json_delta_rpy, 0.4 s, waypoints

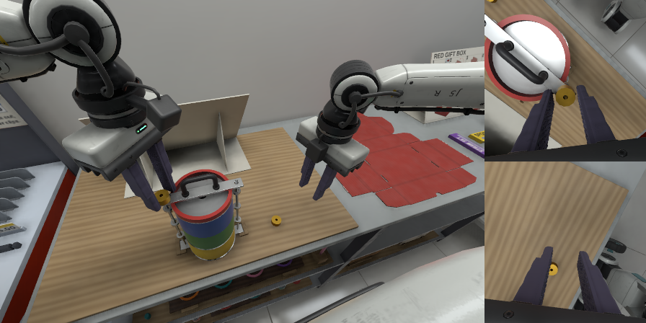R 365 -296 140, 0 0 -100, -98 -19 0, 36. L 398 34 236, 0 0 -100, -73 69 0, 34. Base. Head -21 45. Camera 146 -29 532, 66 -25 -71, -36 -93 0

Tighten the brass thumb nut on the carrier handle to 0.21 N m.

{"right": {"position": {"x": 0.0, "y": 0.0, "z": 0.1}}, "left": {"position": {"x": -0.1, "y": 0.5, "z": 0.0}, "rotation": {"roll": -0.3, "pitch": 0.3, "yaw": 48.5}}, "head": {"pan": 0.1, "tilt": 0.0}}
